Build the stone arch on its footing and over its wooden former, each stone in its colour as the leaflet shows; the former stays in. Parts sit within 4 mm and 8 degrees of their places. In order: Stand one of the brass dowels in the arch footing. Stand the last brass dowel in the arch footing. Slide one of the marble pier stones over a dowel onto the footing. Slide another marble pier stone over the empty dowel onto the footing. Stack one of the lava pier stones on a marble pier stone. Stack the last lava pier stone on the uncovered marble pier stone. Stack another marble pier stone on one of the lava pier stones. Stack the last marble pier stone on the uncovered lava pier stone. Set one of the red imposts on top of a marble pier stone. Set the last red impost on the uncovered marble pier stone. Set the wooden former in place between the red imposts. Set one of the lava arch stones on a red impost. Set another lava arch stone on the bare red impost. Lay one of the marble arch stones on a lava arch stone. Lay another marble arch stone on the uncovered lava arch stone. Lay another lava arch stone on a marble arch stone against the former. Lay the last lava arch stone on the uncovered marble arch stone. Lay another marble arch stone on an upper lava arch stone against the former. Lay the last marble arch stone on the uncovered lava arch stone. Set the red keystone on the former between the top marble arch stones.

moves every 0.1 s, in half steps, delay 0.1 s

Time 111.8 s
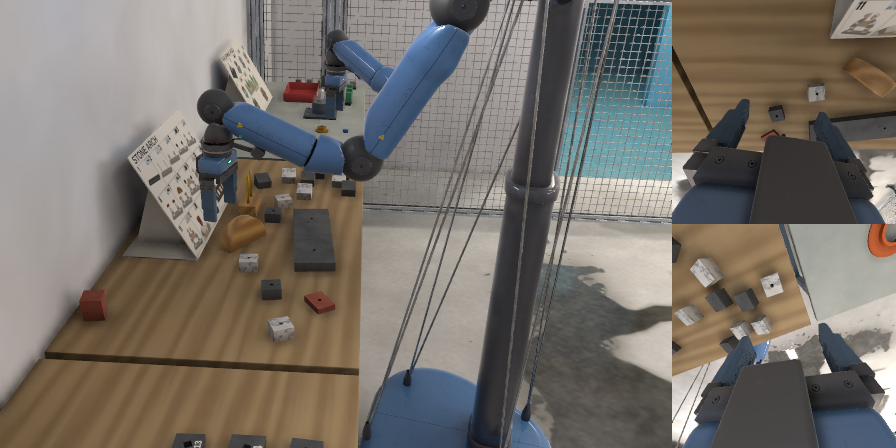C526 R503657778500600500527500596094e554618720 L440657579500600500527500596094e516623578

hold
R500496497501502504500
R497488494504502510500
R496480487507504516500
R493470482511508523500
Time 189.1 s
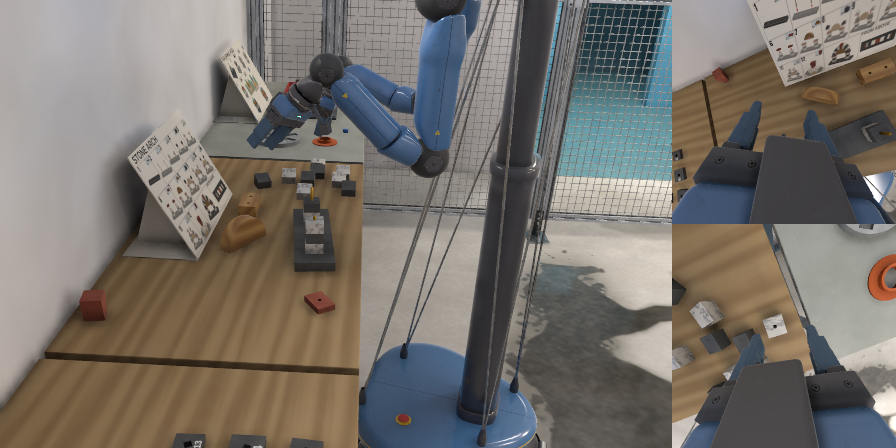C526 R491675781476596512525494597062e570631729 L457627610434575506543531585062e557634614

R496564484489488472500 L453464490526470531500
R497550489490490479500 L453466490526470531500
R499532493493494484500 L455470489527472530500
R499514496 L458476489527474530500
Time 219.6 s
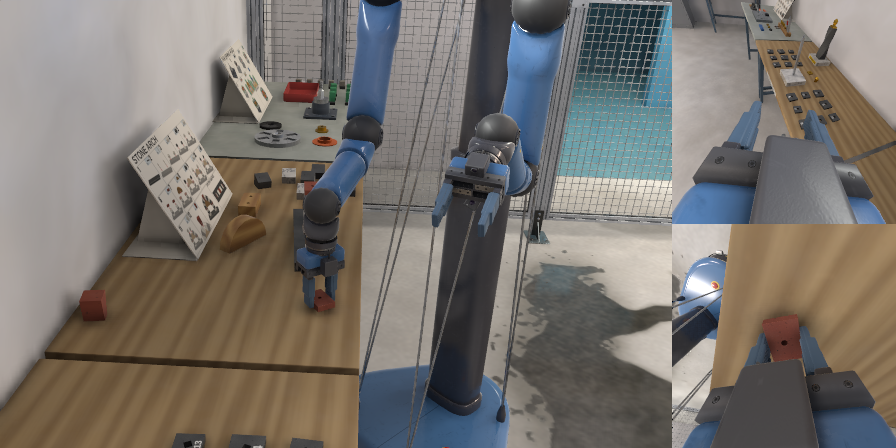C526 R496701561500600500414500448043e519628636 L549614479460538416410500543062e602634589

R495434551500516500500
R493436575500522500500
R492442591501526499500
R490446598501528499500
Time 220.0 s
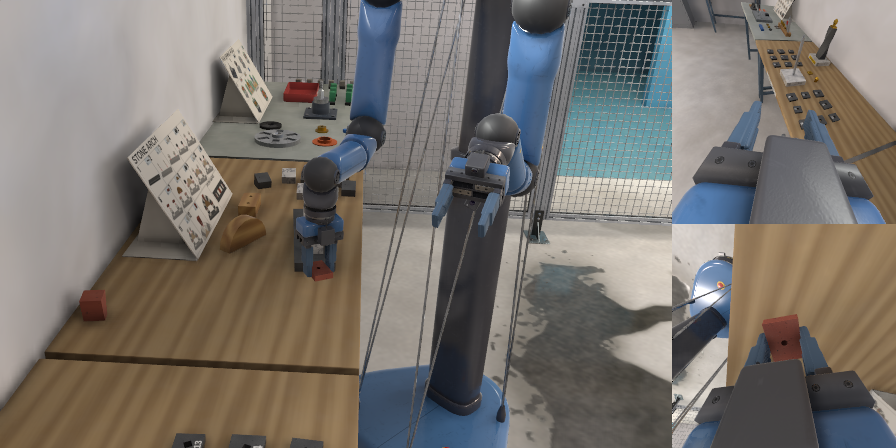C526 R494687573500600499408500460043e521632647 L549614479460538416410500543062e602634589

R489448596503530500500
R490452589503528500500
R493456581501524501500
R493462569501520501500
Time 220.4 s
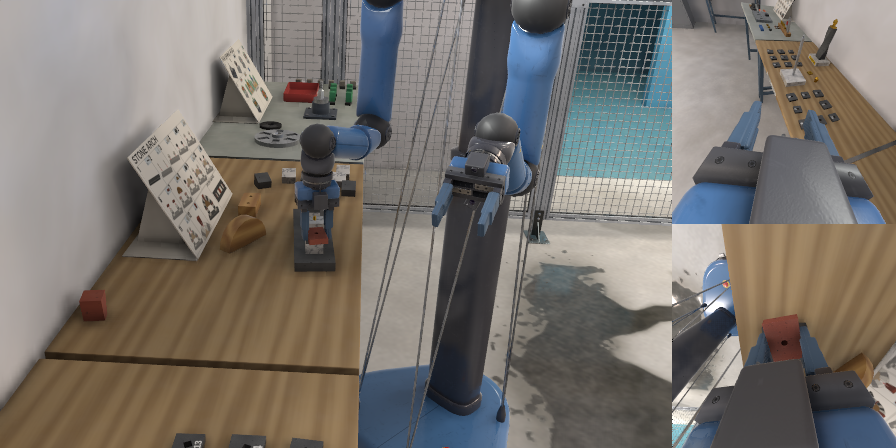C526 R492676593500600499402500480043e527634662 L549614479460538416410500543062e602634589

R495468557501518499500
R494476542501514499500
R496484530501510501500
R499492516
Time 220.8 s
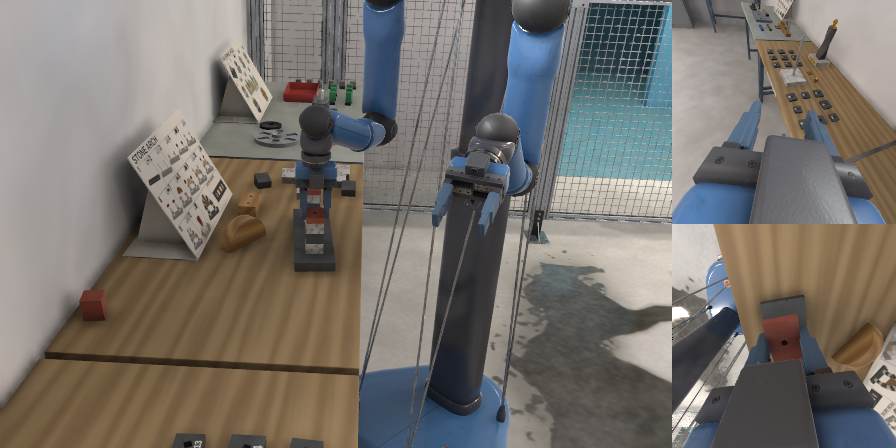C526 R491670605500600499400500492043e531634670 L549614479460538416410500543062e602634589

hold
hold
hold
hold
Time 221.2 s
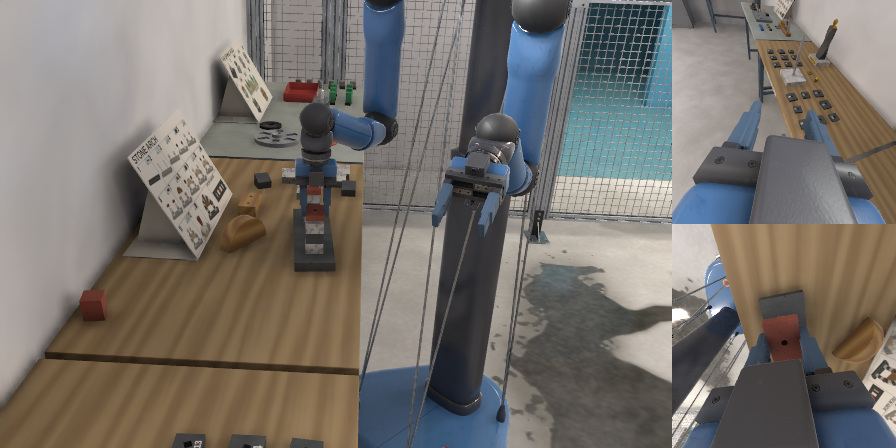C526 R491669606500600500400500493043e532634671 L549614479460538416410500543062e602634589

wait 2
R500502511
R500506523
R500508525499500499500
R499506527
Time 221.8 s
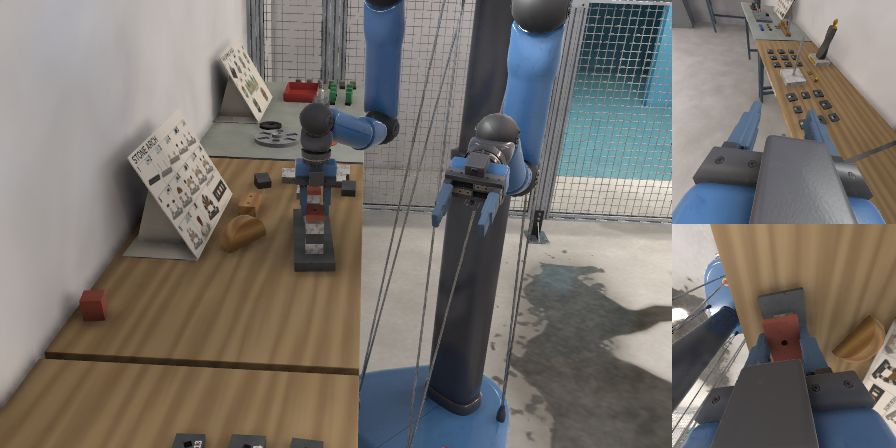C526 R491670608500600500400500493043e533633673 L549614479460538416410500543062e602634589

R499506527
R500508525
R500510514
R500512506
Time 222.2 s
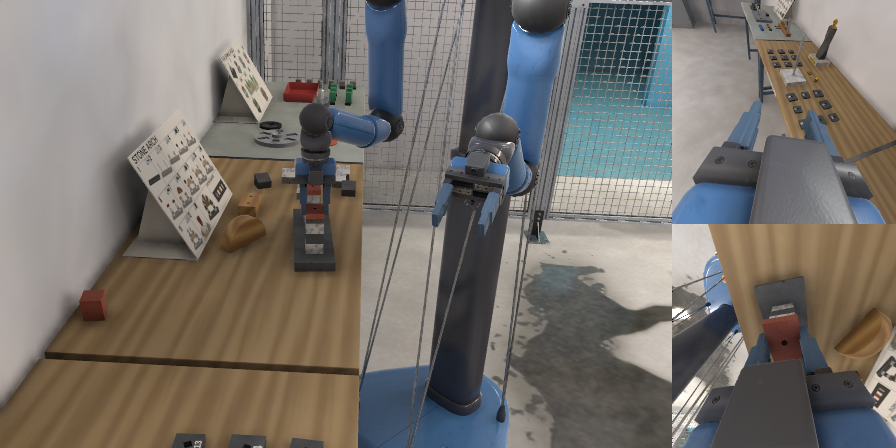C526 R491672614500600499400500493043e536633677 L549614479460538416410500543062e602634589

R500514500
R500514500
R500508500
hold
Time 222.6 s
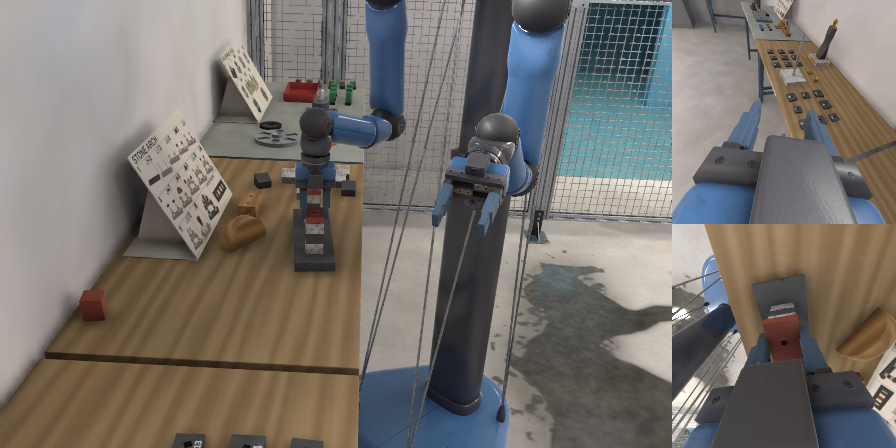C526 R491675614500600500400500493043e537633678 L549614479460538416410500543062e602634589

hold
R500502500
R500506500500500500519
hold
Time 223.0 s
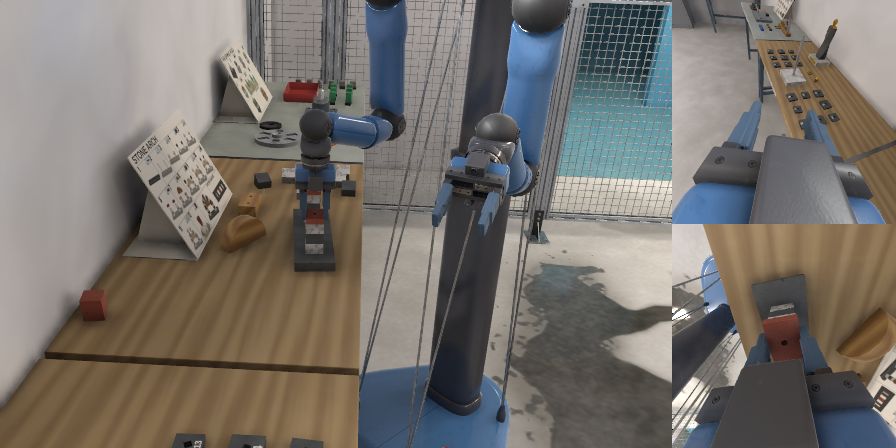C526 R491676614500600499400500493043e537633678 L549614479460538416410500543062e602634589

R500502500
hold
hold
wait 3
R500484500
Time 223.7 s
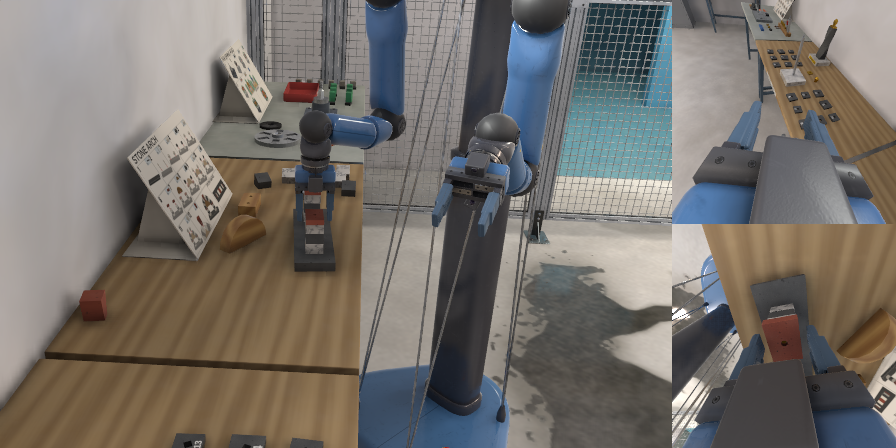C526 R491676614500600499400500493062e537633678 L549614479460538416410500543062e602634589

R494468503500502500494
R470460513499512501500
R445462524499524501500
R425476533499532501504
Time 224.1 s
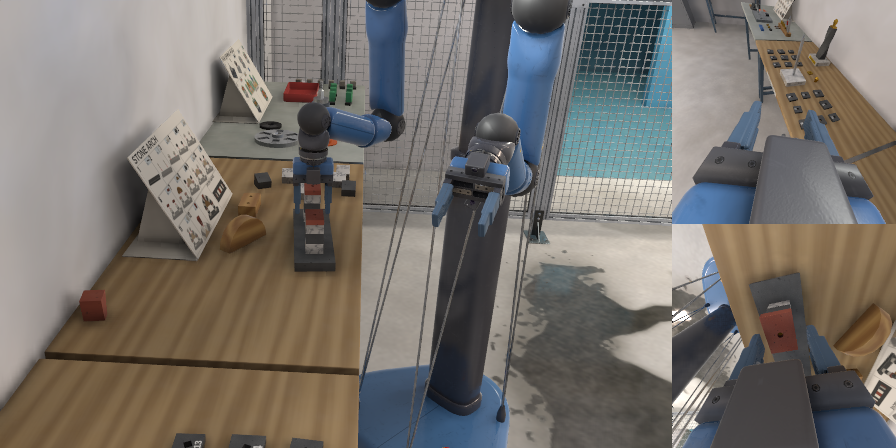C526 R488670616500600499400500497062e537633676 L549614479460538416410500543062e602634589

R412492540500536503500
R410508543503538500500
R411522541503538497500
R412532540504538499500
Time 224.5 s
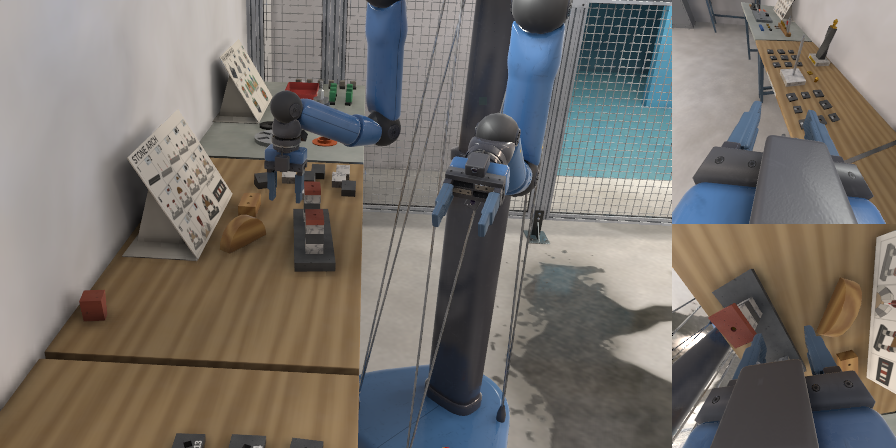C526 R470668624500600498403500523056e532634669 L549614479460538416410500543062e602634589

R415538537503536500500
R422542536501532501500
R432540531501530501500
R449532523501522501500
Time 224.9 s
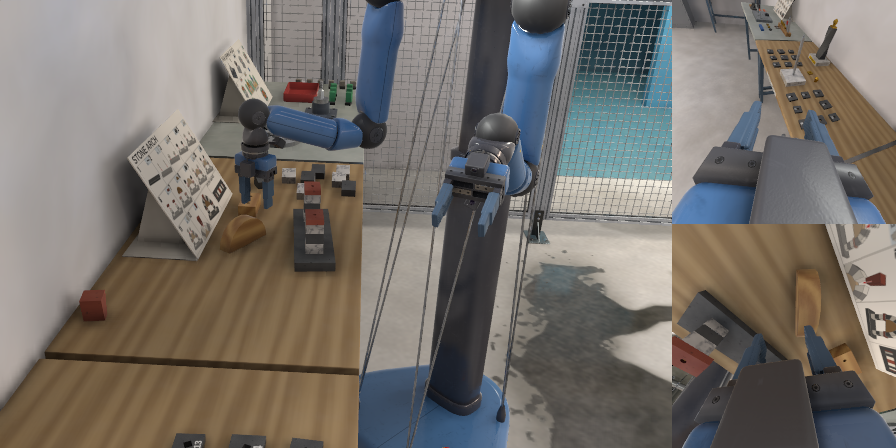C526 R452676632501600499412501548056e523634663 L549614479460538416410500543062e602634589

R466522514500514503500
R484512507
R496502501501502501500
hold
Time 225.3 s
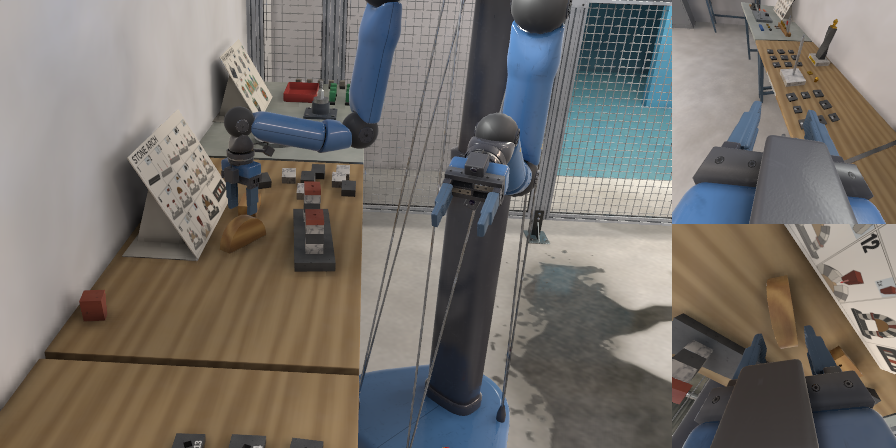C526 R444681636500600499419501558056e518633662 L549614479460538416410500543062e602634589

R500500500
hold
hold
hold
R500512500
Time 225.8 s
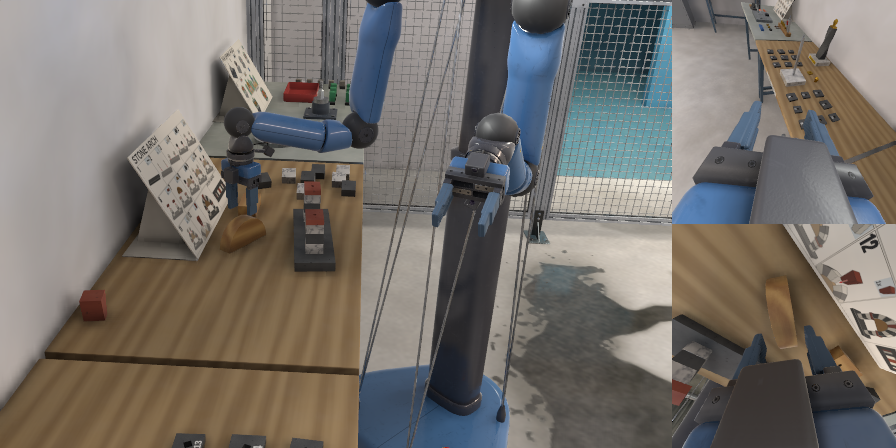C526 R444681636500600500419500558056e518633662 L549614479460538416410500543062e602634589

R500526500
R500540500
R500550500
R500554500
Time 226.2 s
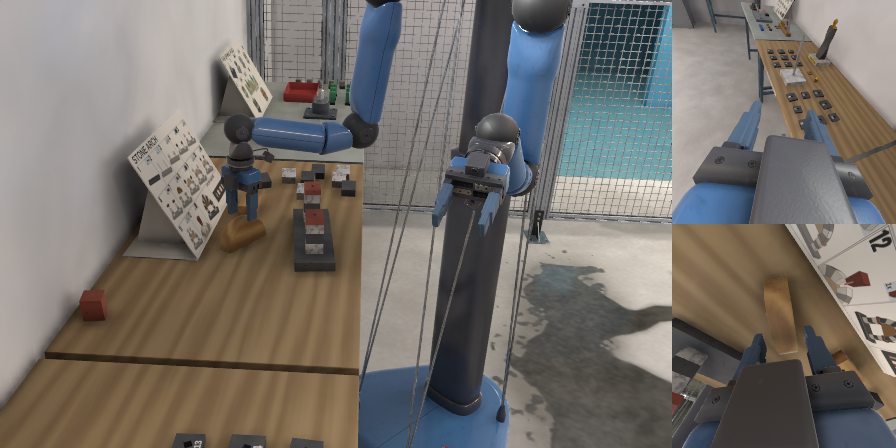C526 R444687636500600500419500558056e519633662 L549614479460538416410500543062e602634589

R500552500
R500542500
R500530500
R501514499
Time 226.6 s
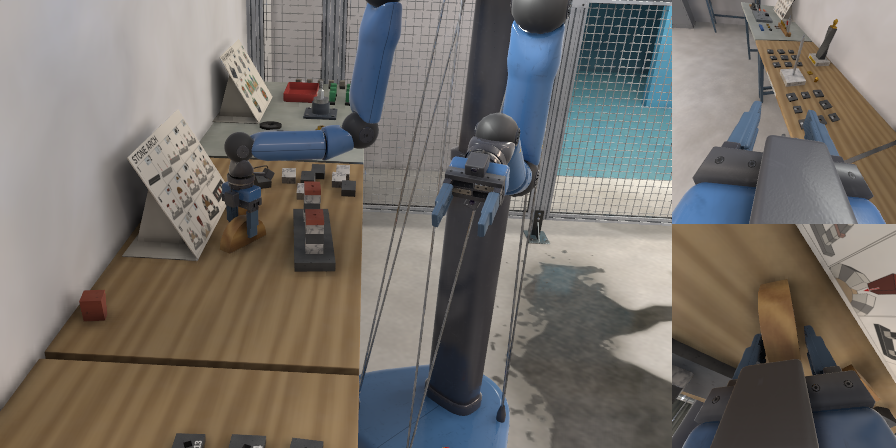C526 R443698636500600500419500558056e518633662 L549614479460538416410500543062e602634589

R501504499
hold
R501500501499500499475
hold
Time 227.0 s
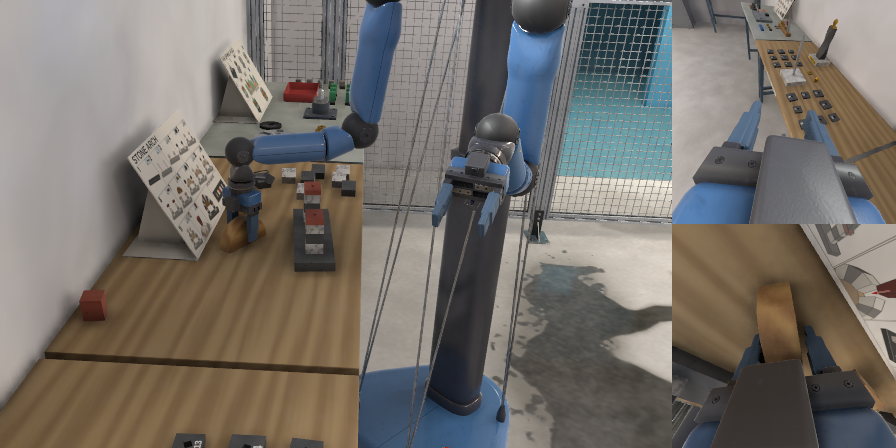C526 R444700635500600500419500558056e518633662 L549614479460538416410500543062e602634589

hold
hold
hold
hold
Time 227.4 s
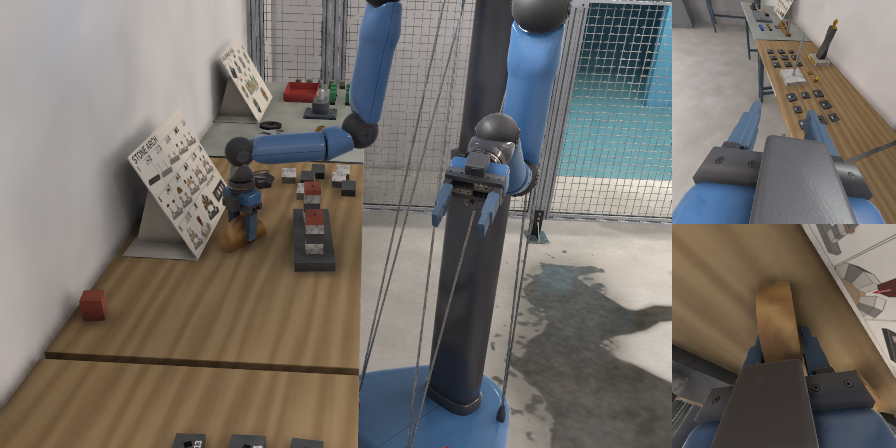C526 R444700635501600499419501558041e518633662 L549614479460538416410500543062e602634589

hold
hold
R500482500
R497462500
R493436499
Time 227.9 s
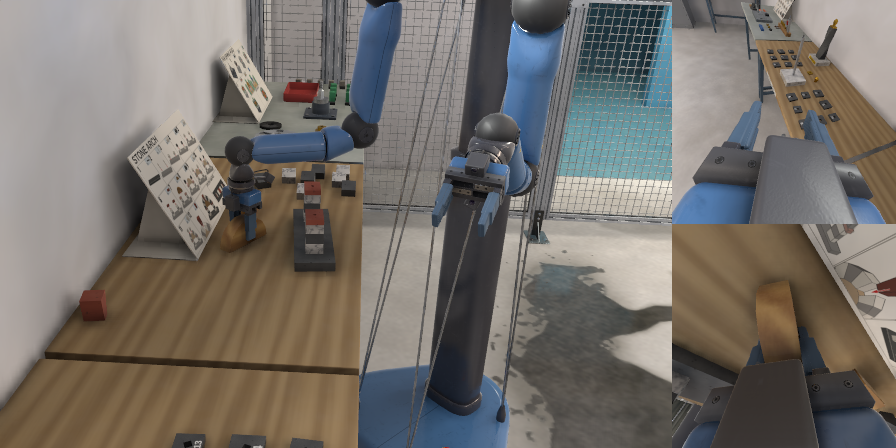C526 R444699635501600500419501558040e519633662 L549614479460538416410500543062e602634589

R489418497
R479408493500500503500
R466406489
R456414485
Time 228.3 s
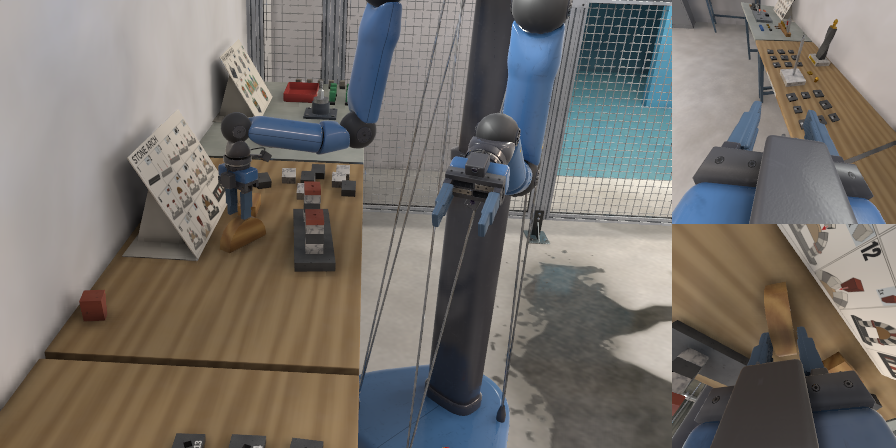C526 R441682635499600499419500558031e516633661 L549614479460538416410500543062e602634589

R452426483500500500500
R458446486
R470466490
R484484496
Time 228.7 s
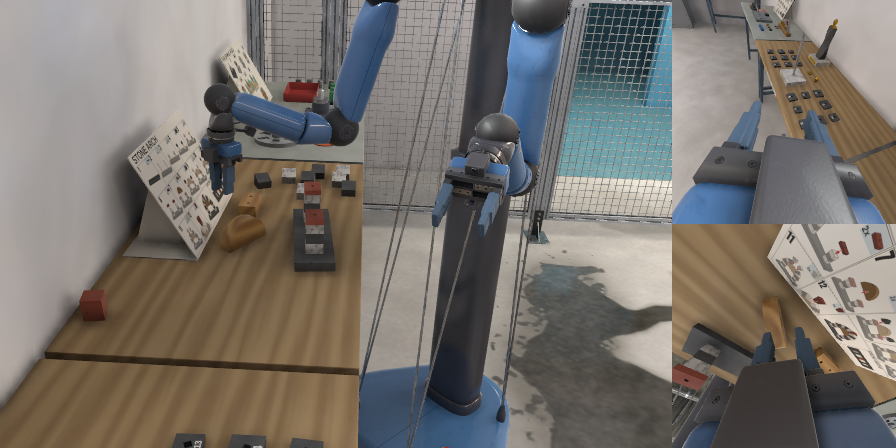C526 R431666631499600499419499558031e504630657 L549614479460538416410500543062e602634589

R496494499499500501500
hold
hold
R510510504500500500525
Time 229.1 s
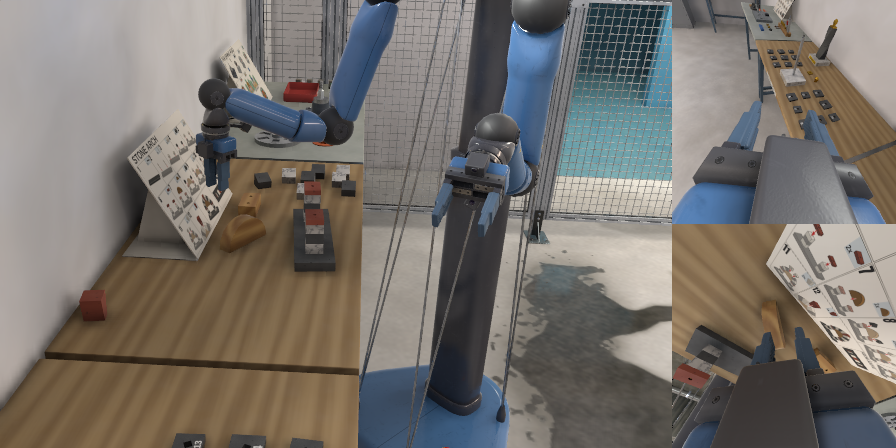C526 R429664631498600499419500558031e502629657 L549614479460538416410500543062e602634589

R521520507501500499500
R535532513
R548544517501500499500
R551552520
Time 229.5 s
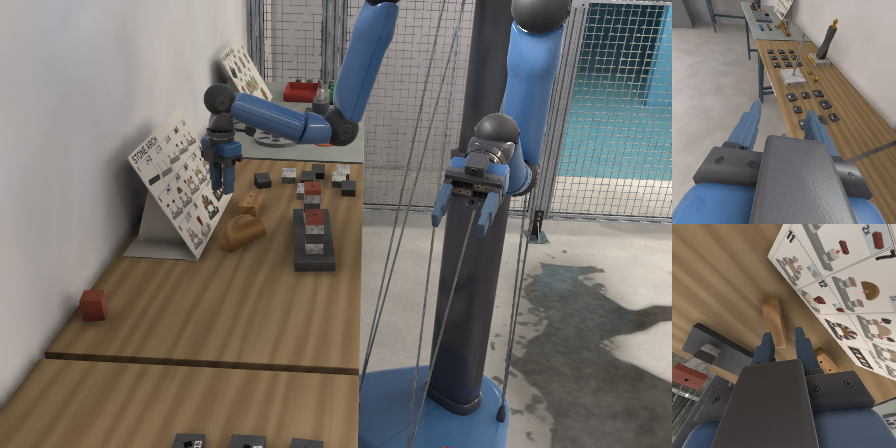C526 R434668632499600499419500558031e507631658 L549614479460538416410500543062e602634589

R544554515
R528546508501500499500
R513534504
R504520501
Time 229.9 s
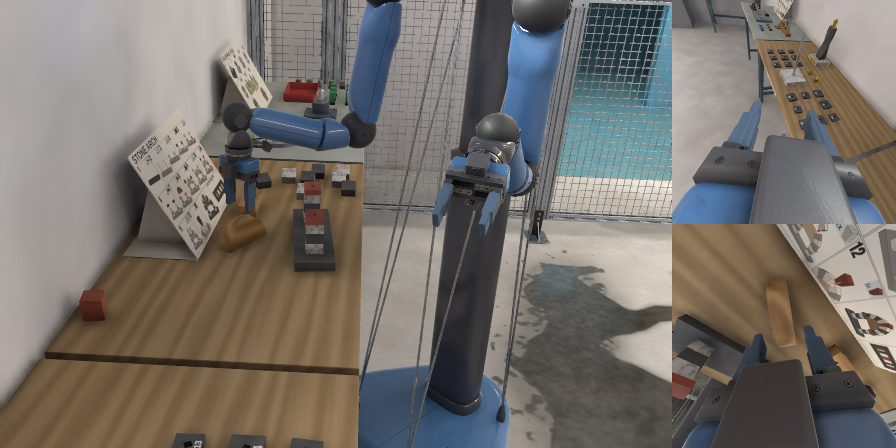C526 R443679635500600500419500558056e517633662 L549614479460538416410500543062e602634589

hold
hold
hold
hold
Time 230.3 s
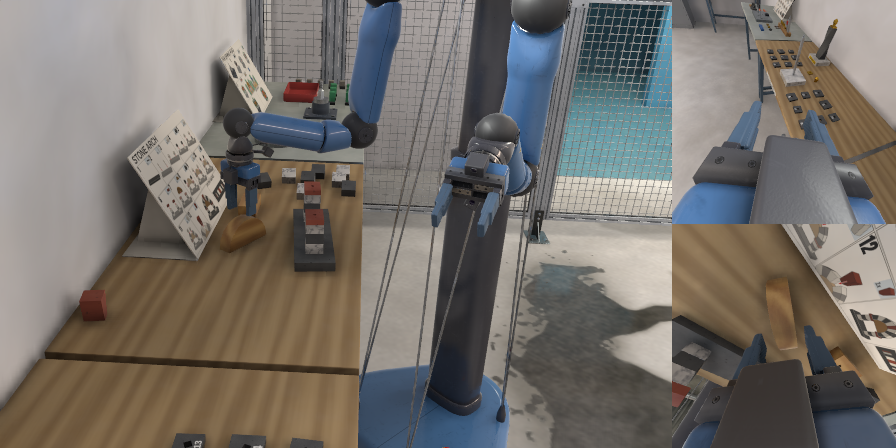C526 R443682636500600500419500558056e518633662 L549614479460538416410500543062e602634589

hold
R499510501
R499526501
R501540501
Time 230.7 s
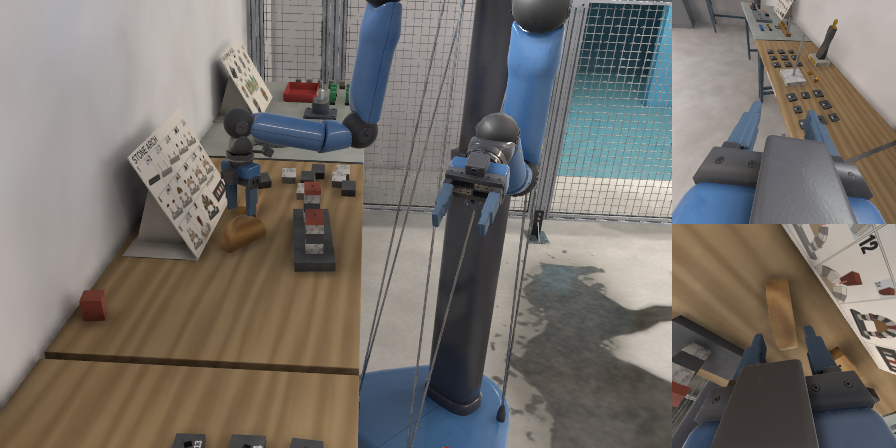C526 R443682636500600500419500558056e518633662 L549614479460538416410500543062e602634589

R501548501
R501552501499502501500
R501550501
R503542500
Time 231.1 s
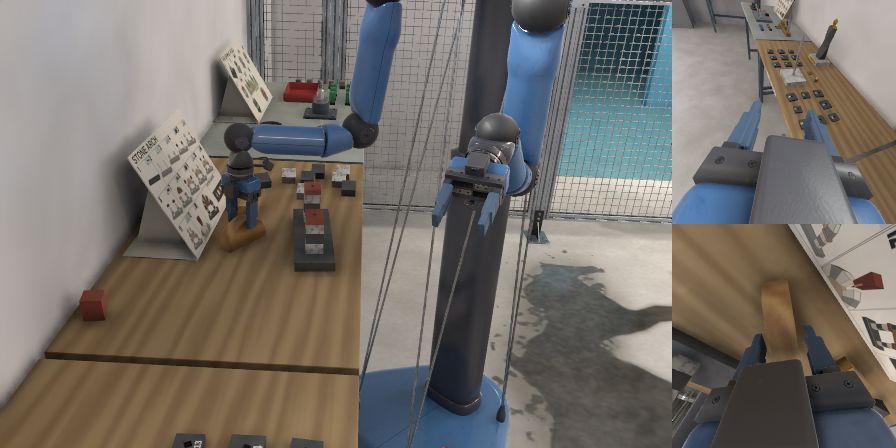C526 R443693636500600500419500559056e519633662 L549614479460538416410500543062e602634589

R501530499
R500516500
hold
hold
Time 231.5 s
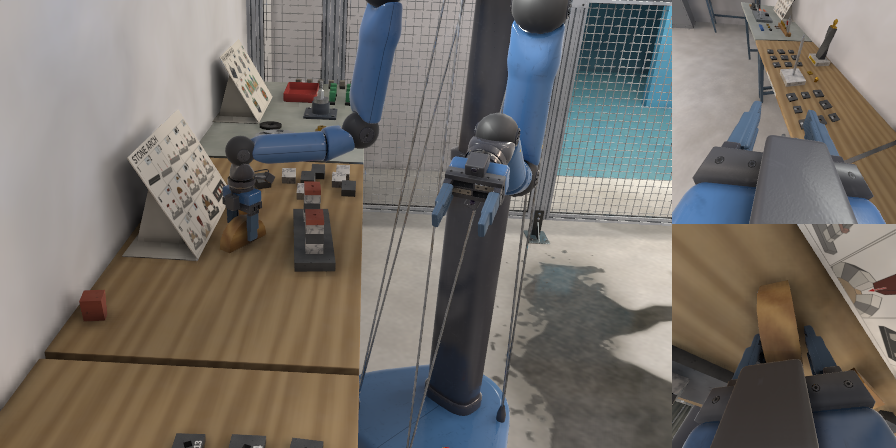C526 R443700636500600500419500559056e519633662 L549614479460538416410500543062e602634589

R500498500499500499475
hold
R500500500500500500500
hold
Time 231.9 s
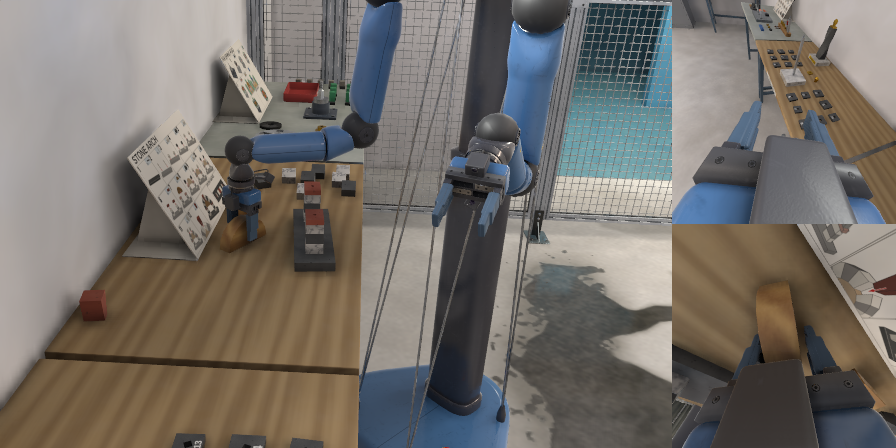C526 R443700636500600499419501559055e518633662 L549614479460538416410500543062e602634589

hold
hold
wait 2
R500482500
R500462500
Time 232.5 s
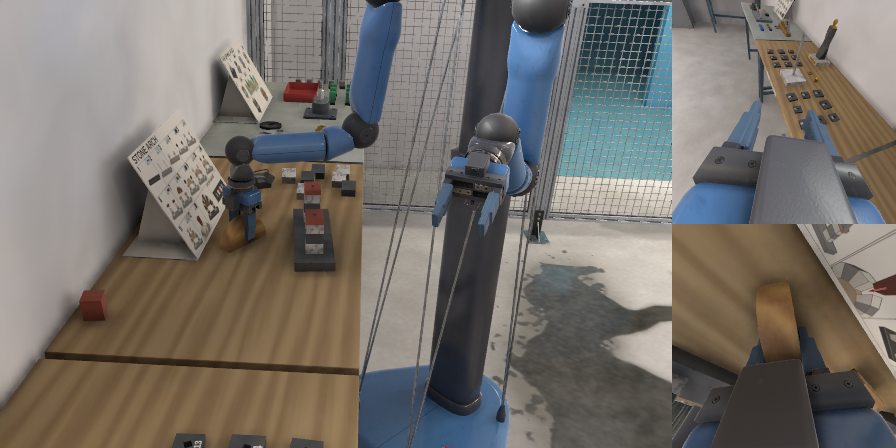C526 R443700636500600499419500559040e519633662 L549614479460538416410500543062e602634589

R496438499
R489418497
R476404493
R466404489499500501500
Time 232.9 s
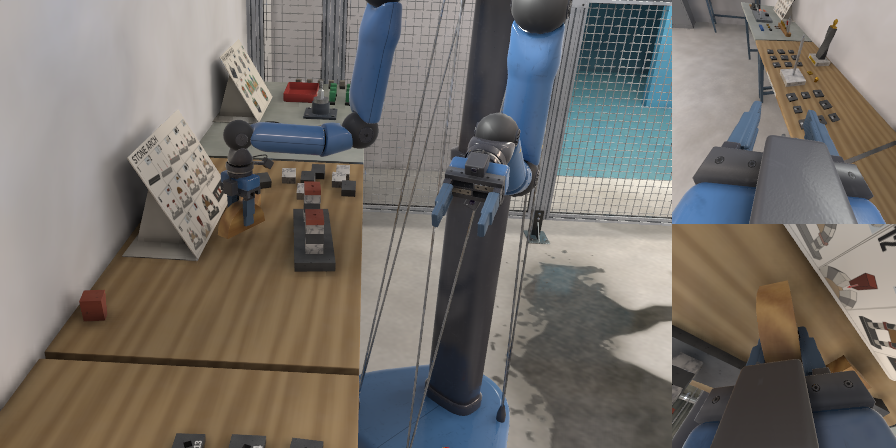C526 R442687636500600499419500559040e518633662 L549614479460538416410500543062e602634589

R456412485
R449424483501500501500
R458446486501500501500
R470466490
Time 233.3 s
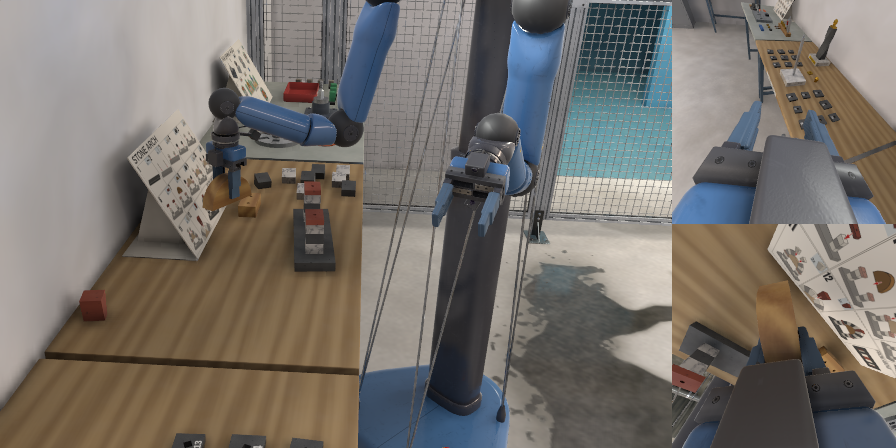C526 R433668633499600499419499559040e507631658 L549614479460538416410500543062e602634589

R484482496499500501500
R496492499
hold
hold
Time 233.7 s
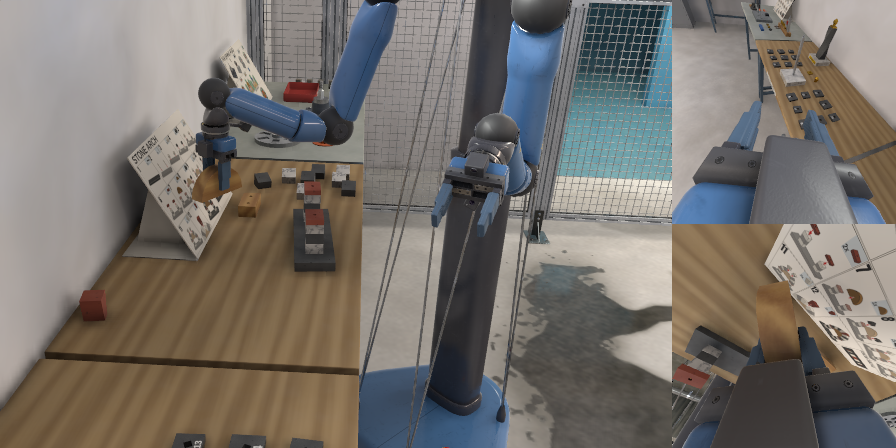C526 R429663631498600499419499559040e502630657 L549614479460538416410500543062e602634589

B499500500
B493500500
B482501500
B470501500
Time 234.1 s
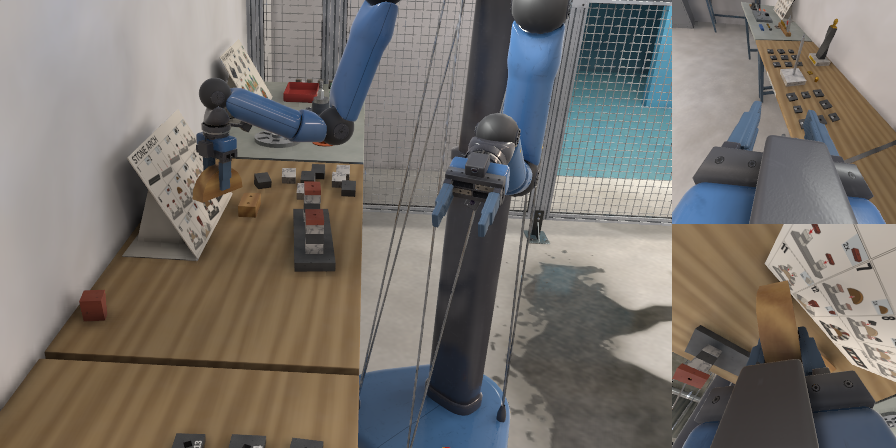C526 R429664631498600499419499559040e503630657 L549614479460538416410500543062e603634590

B458500501
B449499501
B442500500
B439500500
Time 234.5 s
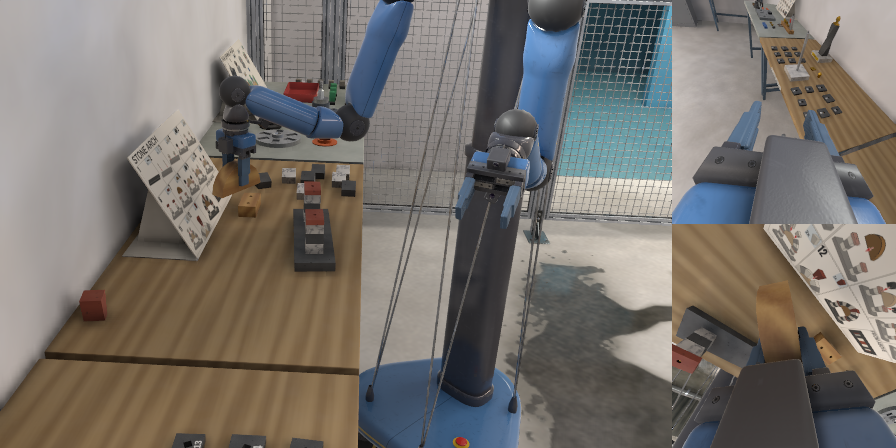C526 R442663643498600499419499559040e516630669 L563614490460538416410500543062e616634601

B438500501
B441500501
B446500500
B453500500
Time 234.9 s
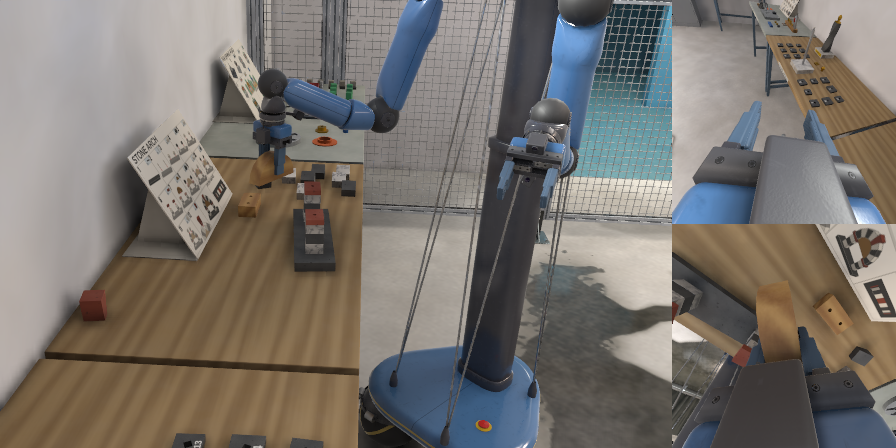C526 R463663661498600499419499559040e536630687 L584614509460537416410500543062e636634620

B461500500
B472500500
B486500500
hold
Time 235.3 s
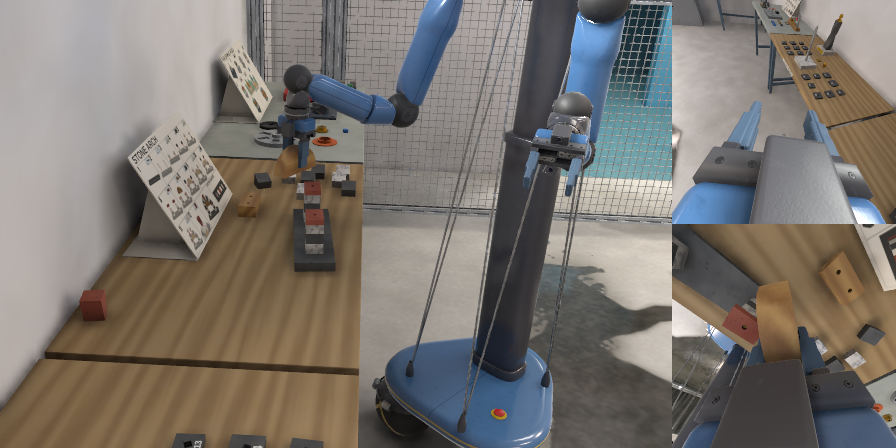C526 R477663674497600498419499559040e549630699 L597613522460537416410500543062e649634631

hold
hold
hold
hold
